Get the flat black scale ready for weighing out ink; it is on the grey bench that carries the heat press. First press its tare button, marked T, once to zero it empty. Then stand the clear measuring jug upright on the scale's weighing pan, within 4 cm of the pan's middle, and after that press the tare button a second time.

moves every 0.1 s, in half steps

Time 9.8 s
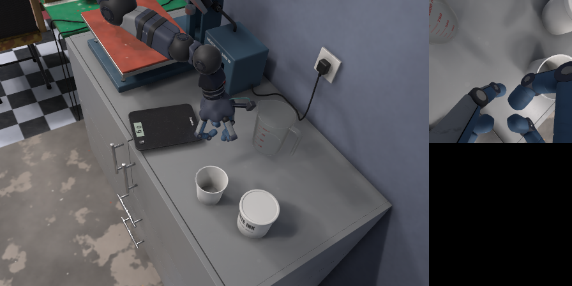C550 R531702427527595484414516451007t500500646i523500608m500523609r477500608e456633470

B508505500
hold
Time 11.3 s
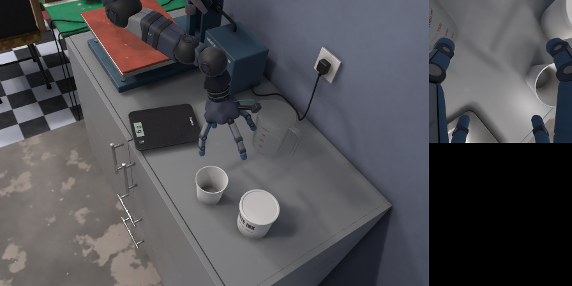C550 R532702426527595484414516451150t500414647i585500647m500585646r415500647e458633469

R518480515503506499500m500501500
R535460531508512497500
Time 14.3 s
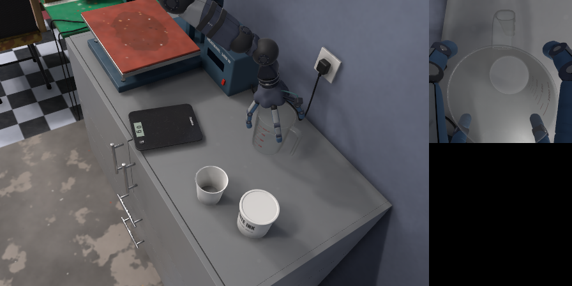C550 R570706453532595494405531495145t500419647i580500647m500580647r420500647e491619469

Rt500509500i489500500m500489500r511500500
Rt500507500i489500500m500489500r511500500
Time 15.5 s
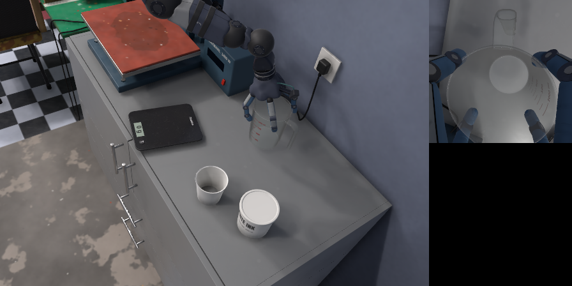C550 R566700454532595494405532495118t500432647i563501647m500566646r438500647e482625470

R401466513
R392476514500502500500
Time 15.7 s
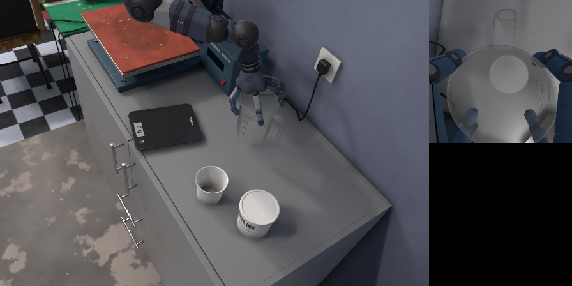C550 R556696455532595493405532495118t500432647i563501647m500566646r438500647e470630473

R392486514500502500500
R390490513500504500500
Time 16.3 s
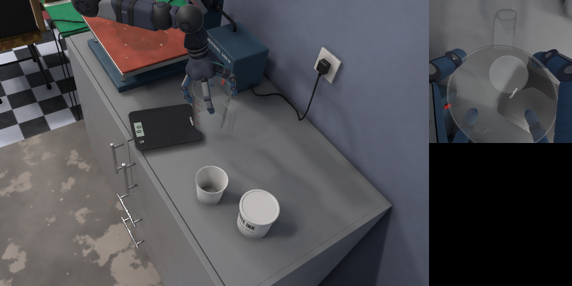C550 R517693461532594492405532499118t500432647i563501647m500566646r438500647e434635480

R390500513
R392502512500506500500
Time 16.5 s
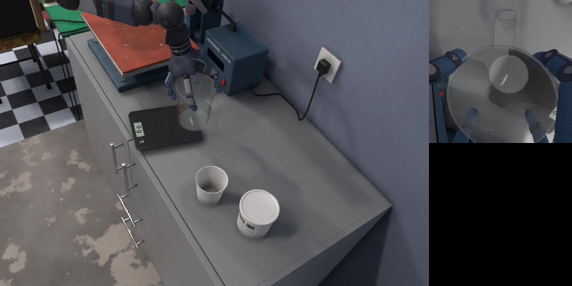C550 R505693462532594491405532501118t500432647i563501647m500566646r438500647e422633483

R410510512500506500500
R437522508499504502500
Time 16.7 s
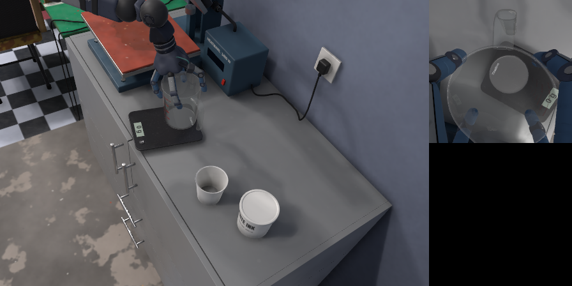C550 R495694463532594491405532503118t500432647i563501647m500566646r438500647e412629485

R464522503
R485510501500502500500
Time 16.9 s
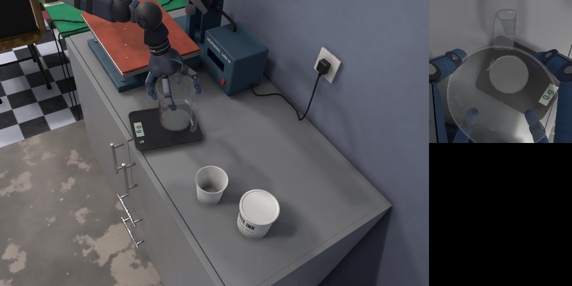C550 R492696464531595490405531503118t500432647i563501647m500566646r438500647e409628486

hold
hold
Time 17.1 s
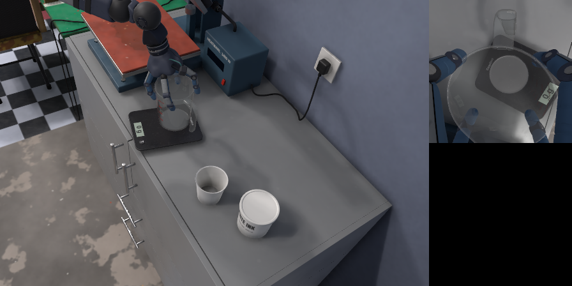C550 R492696464531594490405532504118t500432647i563501647m500566646r438500647e408628487

R502510501r539503494
R500520500
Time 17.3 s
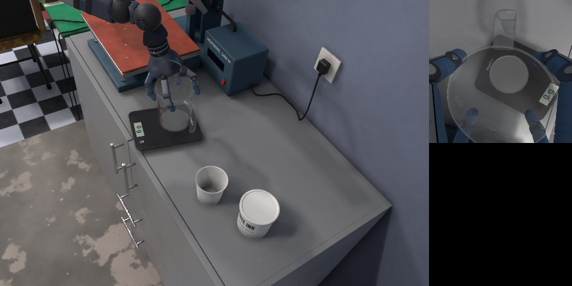C550 R492698464531594490405532504118t500432647i563501647m500566646r438501647e409628486

R500520500
R500518500
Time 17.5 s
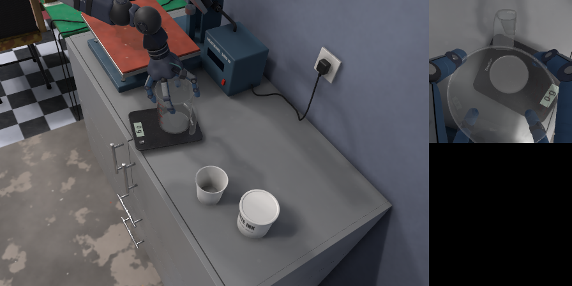C550 R492700464531594490405532504118t500432647i563501647m500566646r438501647e409628487

R500514500
R500510500
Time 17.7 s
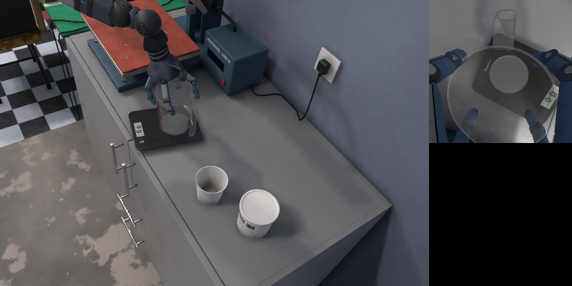C550 R492702464531594490405532504118t500432647i563501647m500566646r438501647e409628487

hold
hold
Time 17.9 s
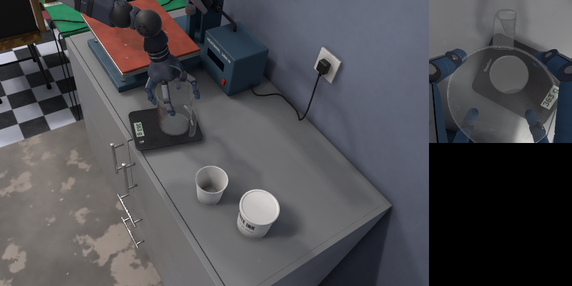C550 R492702464531595490405532504118t500432647i563501647m500566646r438501647e410628487

R500500500
hold
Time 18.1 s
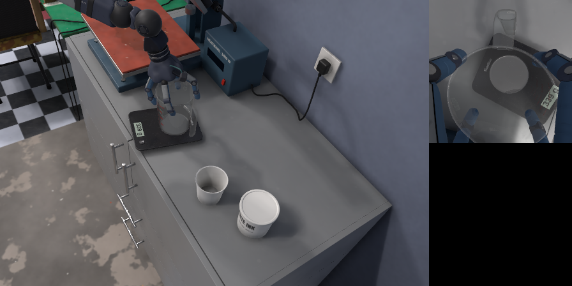C550 R493702464531595490405531504118t500432647i563501647m500566646r438501647e410628487

hold
hold
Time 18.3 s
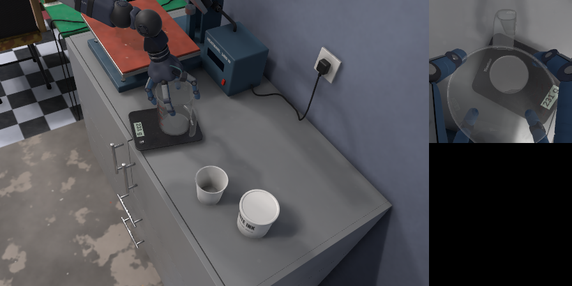C550 R493702464531595490405531504118t500432647i563501647m500566646r438501647e410628486

hold
hold
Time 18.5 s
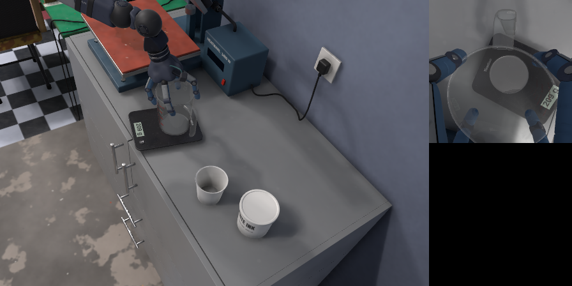C550 R493702464531595490405531504118t500432647i563501647m500566646r438501647e410628486

hold
hold
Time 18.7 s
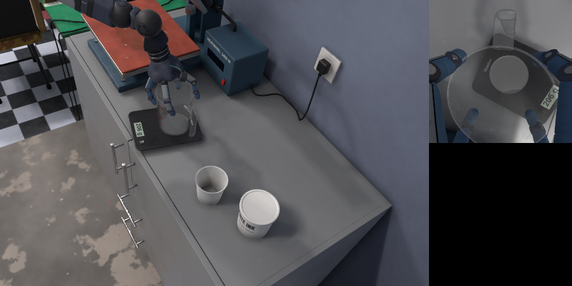C550 R493702464531595490405531504118t500432647i563501647m500566646r438501647e410628486

Rt500521501i462501495m498460496r537503494
Rt500510501i481500500m499480500r518502499
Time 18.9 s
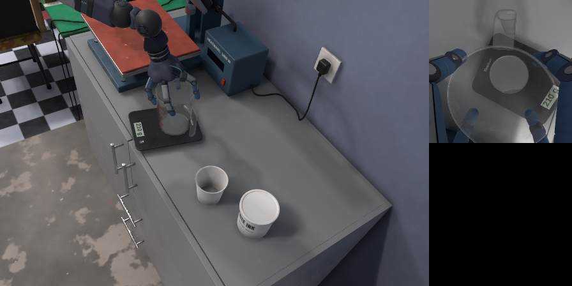C550 R493702464531595490405531504118t500432647i563501647m500567646r438501647e410628486

Rt500499500i500500501m500500501r500500501
Ri501500500m500501500r499500500
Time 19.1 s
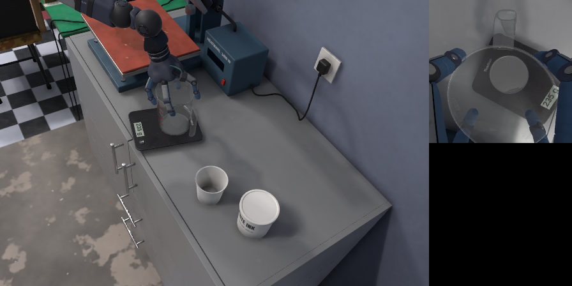C550 R493702464531595490405532504122t500431647i565501647m500568647r437501647e410628486

hold
Rt500500501i500500499r500500499
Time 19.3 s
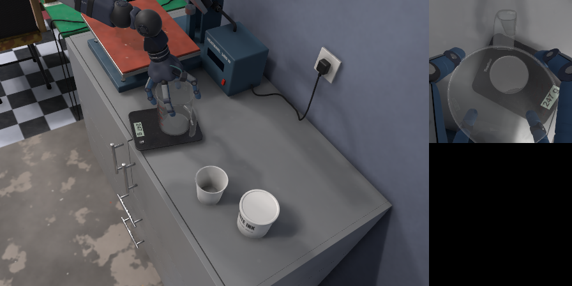C550 R493702464531595490405532504123t500430647i566501647m500569646r436501647e410628486

Rt500499500i501500500m500501500r499500500
Rt500496500i505500500m500504500r494500500
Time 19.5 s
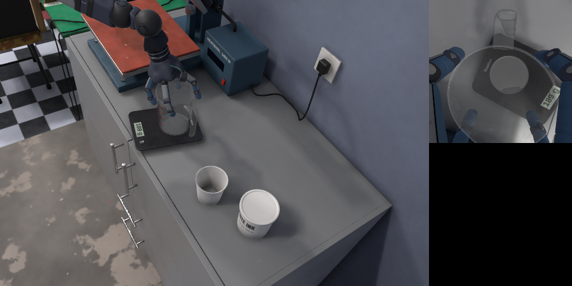C550 R493702464531595490405532504125t500429647i567501646m500570646r435501646e410628486

Rt500492499i511499500m500509500r488500500
Rt500490499i512499500m500511500r487499500
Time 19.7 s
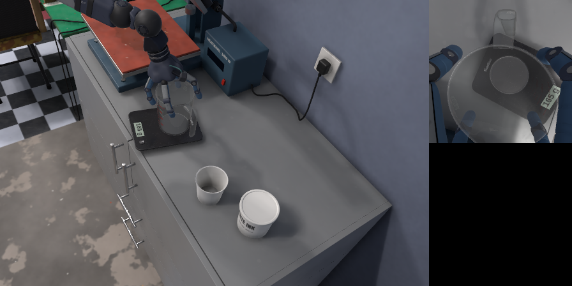C550 R492702464531595490405532504131t500426647i570501647m500573647r431501647e410628486

Rt500494500m500507500r490499500
Rt500498500
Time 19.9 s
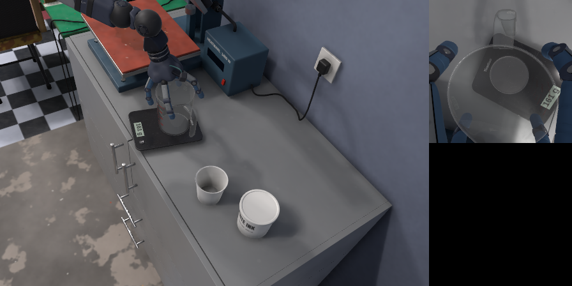C550 R492702464531594490405532504145t500420646i579500647m500580646r422500647e410628486

hold
Rt500501500m500499500
hold
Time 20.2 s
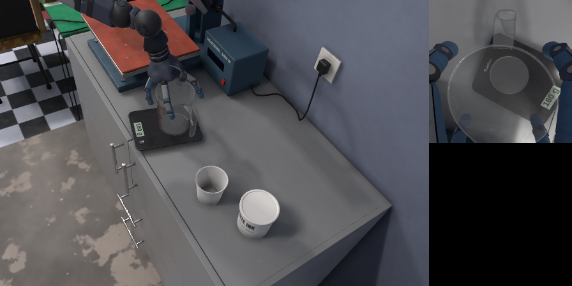C550 R492702464531594490405532504144t500420647i579500647m500580646r421500647e410628486

R500484500
R498460499
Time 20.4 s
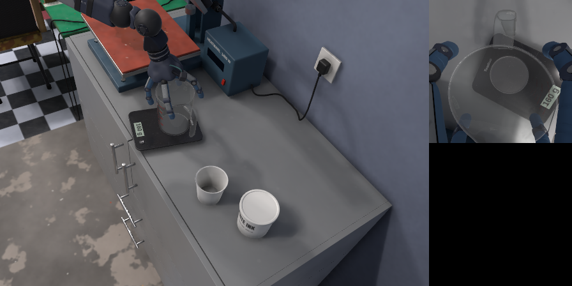C550 R492700464531595490405532504142t500421647i579500647m500579647r421500647e409628486

R497454501
R497466501
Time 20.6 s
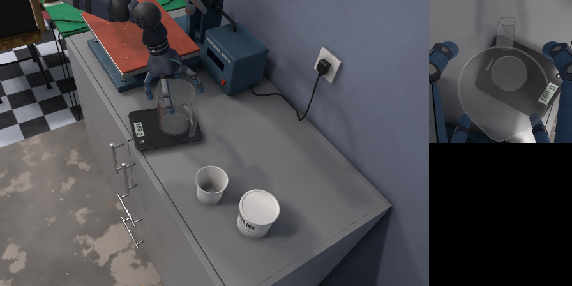C550 R492695464531594490405532504142t500421647i579500647m500579647r421500647e408628486

R497476501
R497478501
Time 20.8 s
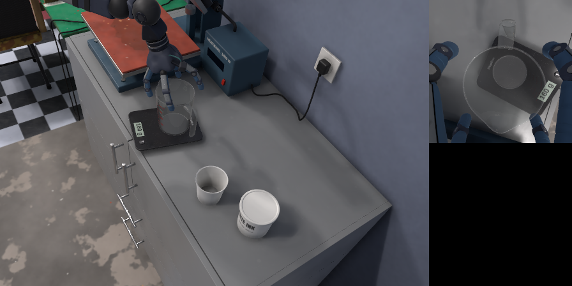C550 R492693464531594490405532504142t500421647i579500647m500579647r421500647e407627486

R498478499
R498478499
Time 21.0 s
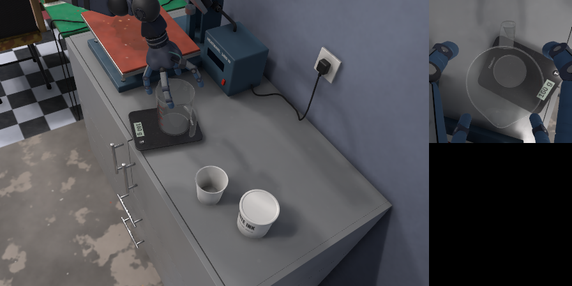C550 R492690464531594490405532504142t500421647i579500647m500579647r421500647e407627485

R498478499e499500480
R502478501502500501500e503500508
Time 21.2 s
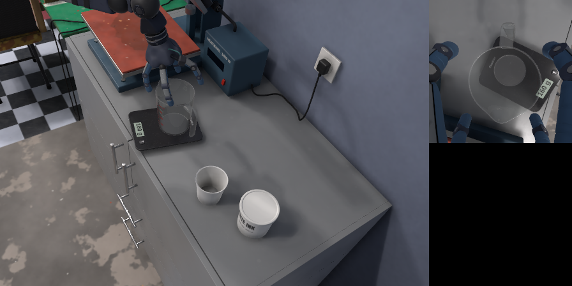C550 R491688464531594490405532504142t500421647i579500647m500579647r421500647e406627483

R502478501e514500559
R488472504499500502500e505496560
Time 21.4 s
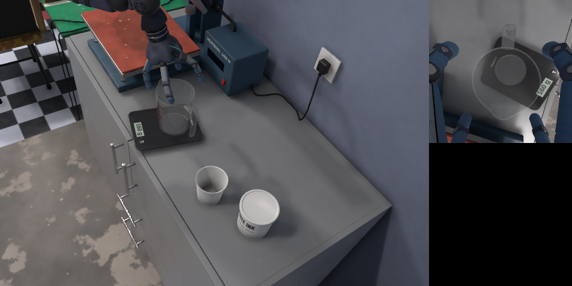C550 R492685464531595491405532504142t500421647i579500647m500579647r421500647e408627489

R473460509e481490523
R473464509
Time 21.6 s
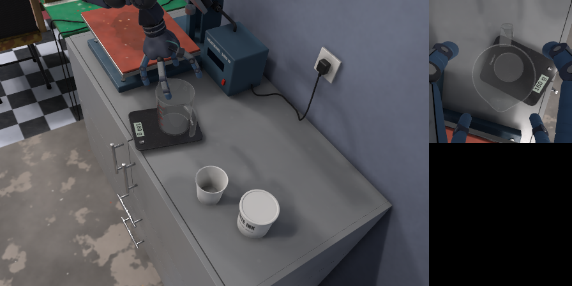C550 R489681465531595490405531504142t500421647i579500647m500579647r421500647e406626492

R487484506
hold
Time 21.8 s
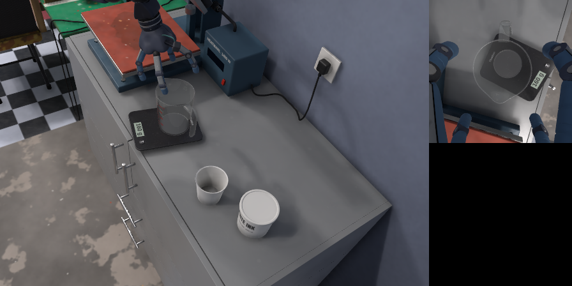C550 R487678465531595490405531504142t500421647i579500647m500579647r421500647e404625491

R500500500
hold
Rt500506502i497500501m500497502r503500501
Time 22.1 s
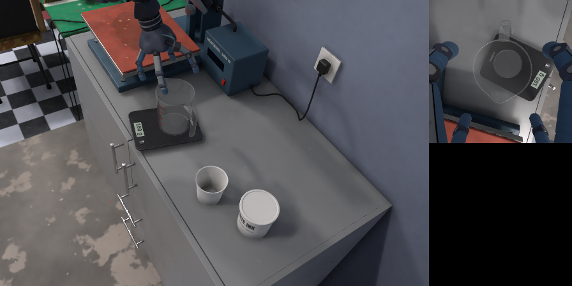C550 R487678465531595490405531504142t500421647i579500647m500579647r421500647e404625491

Rt500531509i483501506m500483506r517501506
Rt500560507i469503510m499469509r531502509
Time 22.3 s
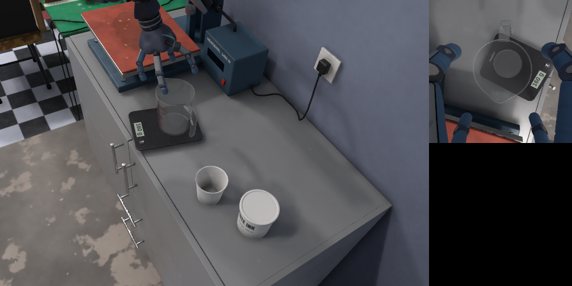C550 R487678465530595491405531504138t500424648i578500647m500578647r422500647e404625491

Rt500580494i450504508m499450508r550503508
Rt500581475i458503504m499458504r542502504
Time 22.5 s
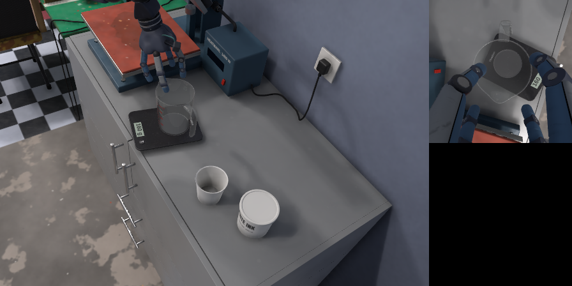C550 R487679465530595491405531504082t500462656i561502654m500560654r439501654e404625491

Rt500551477i473502500m500472500r527501501
Rt500523486i490501500m500490499r510500500
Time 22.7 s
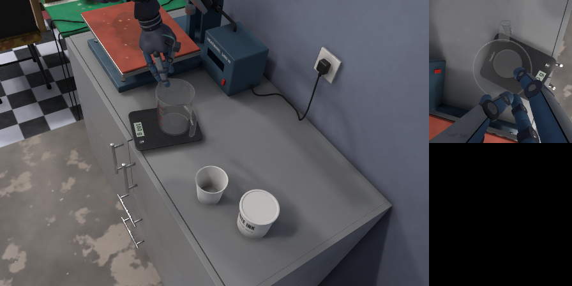C550 R487679465530595491405531504003t500514642i533504657m499533657r467503657e404625491

Rt500504497i497500499r503500499
Rt500496502i488498491m500487492r509499492
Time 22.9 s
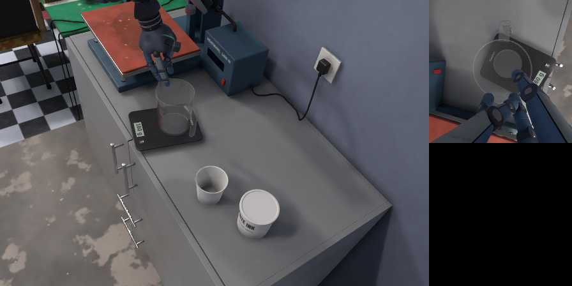C550 R487678465530595491405531504000t500523636i529504657m499530656r471503657e404625491

Rt500487508i490497475m501489476r511498476
Rt500479511i494496459m501494458r506498459
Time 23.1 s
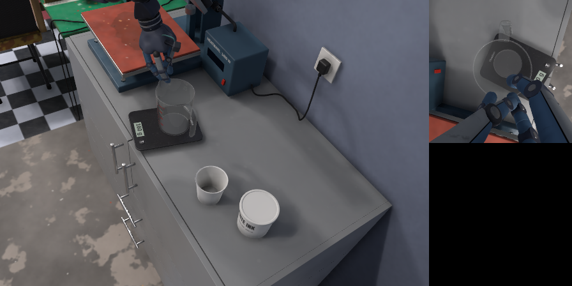C550 R487678465530595491405531504000t500520637i516503647m499524651r482502648e404625491

Rt500481509i506497461m501498461r495498460
Rt500482509i508499478m501496467r491499477
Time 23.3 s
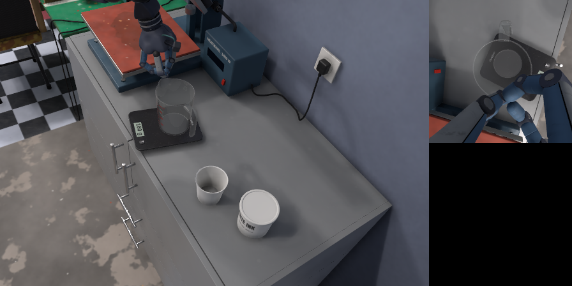C550 R487678465530595491405531504000t500511642i514501626m500524632r486500626e404625491

Rt500494502i506500493m500502489
Rt500497501i504500497m500502496r496500497
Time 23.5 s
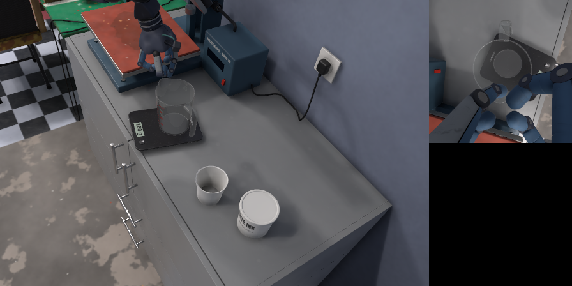C550 R487678465530595491405531504005t500501646i520500611m500522611r479500611e404625491

Rt500499500m500501497
R488508491497502501500i502500497
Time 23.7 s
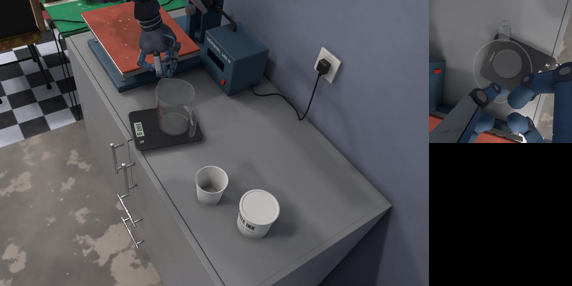C550 R487678465530595491405531504007t500500647i522500609m500523610r477500609e404625491

R469520475495506502500
R450536462492508503500
